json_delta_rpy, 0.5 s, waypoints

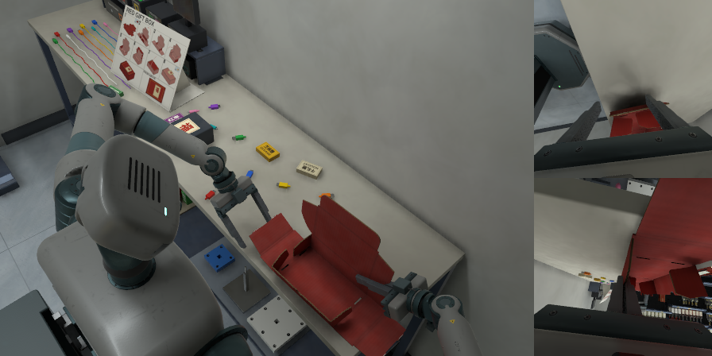R 601 -88 897, -1 88 -47, -100 -1 0, 3. L 491 235 882, 10 -59 -80, 99 4 10, 104. Base. Camera -39 -393 1988, 46 51 -73, 74 -67 1

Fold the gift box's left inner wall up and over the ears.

{"right": {"position": {"x": 0.7, "y": 5.9, "z": -3.9}, "rotation": {"roll": -2.1, "pitch": -0.1, "yaw": -0.5}, "grip": 0.00}, "left": {"position": {"x": -18.8, "y": -63.9, "z": 24.8}, "rotation": {"roll": -0.3, "pitch": -9.6, "yaw": 6.3}}, "base": {"forward": -0.1, "left": -0.1, "turn_left": 0.0}}
